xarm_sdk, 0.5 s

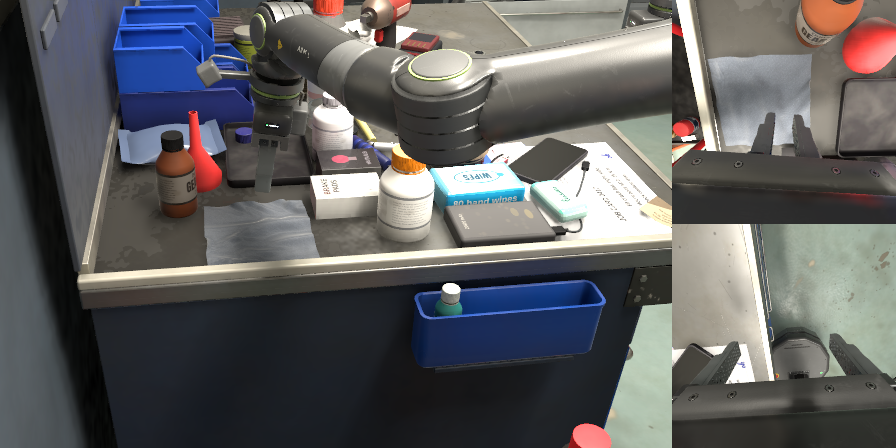R 596 65 992, 0 0 -100, 0 -100 0, 110. L 380 740 972, 1 14 -99, 99 -10 0, 21. Camera -534 794 1496, 82 -14 -55, -15 -99 3
right.set_servo_cartesian([595.9, 65.3, 992.1, 179.9, 0.1, 0.0])
right.set_gripper_position(850)
left.set_servo_cartesian([379.9, 740.2, 971.5, -180.0, -8.3, 84.1])
left.set_gripper_position(163)

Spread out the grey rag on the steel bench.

right.set_servo_cartesian([596.8, 65.5, 991.5, 179.9, 0.1, 0.0])
left.set_servo_cartesian([412.7, 754.4, 926.1, -178.7, -5.6, 89.5])
